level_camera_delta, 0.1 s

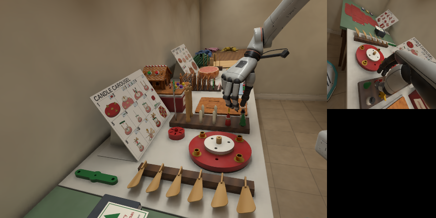R 289 352 771, -4 100 -3, -86 -5 -50, 29, tips 21 41 176, 34 92 178, 9 91 178, -14 57 93, -30 55 85. Base. Camera 485, -4 41 91, 100 10 0

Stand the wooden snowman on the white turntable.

R524521529500497499499t500500500m500500500r500500500l500500500 B500500500
